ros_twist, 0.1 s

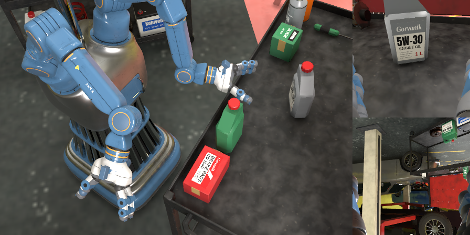R 558 -435 1120, 19 -76 -62, 98 19 7, 115, tips 0 -70 116, 15 68 117, -15 69 117. L 604 197 965, 89 44 -12, 44 -90 0, 115, tips 0 72 115, 15 -71 118, -16 -71 117. Camera 1012 -610 2155, -37 39 -84, 79 60 -7

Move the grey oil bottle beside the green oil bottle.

right_twist: {linear: {x: 0.000, y: 0.000, z: 0.000}, angular: {x: 0.00, y: 0.00, z: 0.00}}
right_gripper: {position: 0.115}
right_thumb: {thumb_x: 0.000, thumb_y: 0.000, thumb_z: 0.000}
right_index: {index_x: 0.000, index_y: 0.000, index_z: 0.000}
right_middle: {middle_x: 0.000, middle_y: 0.000, middle_z: 0.000}
left_twist: {linear: {x: 0.194, y: 0.093, z: -0.003}, angular: {x: -0.02, y: 0.01, z: 0.38}}
left_gripper: {position: 0.115}
left_thumb: {thumb_x: 0.000, thumb_y: 0.000, thumb_z: 0.000}
left_index: {index_x: 0.000, index_y: 0.000, index_z: 0.000}
left_middle: {middle_x: 0.000, middle_y: 0.000, middle_z: 0.000}
